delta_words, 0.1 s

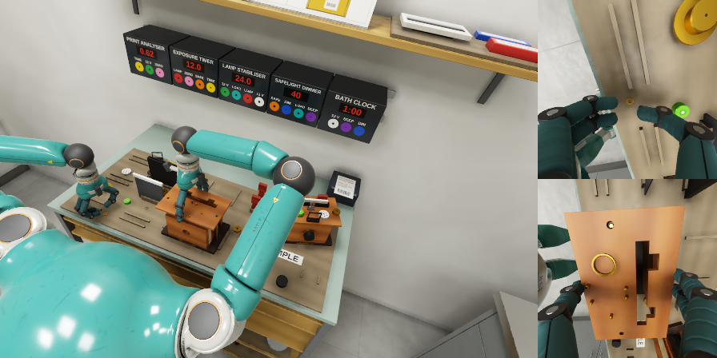R -153 670 581, 1 100 -1, 33 1 94, 118, tips 0 -67 147, 12 68 148, -12 68 148. L -466 789 615, 0 100 0, 59 0 81, 23, tips 0 20 129, 12 -19 130, -12 -19 130. Base. Camera 823, 9 68 73, 99 -13 0

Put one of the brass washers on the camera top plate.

R down 4 close 15t500530503i500476504m500476504 L right 4 down 7 near 1 tipaway 0 open 1t500500500i500500500m500500500 B500500500
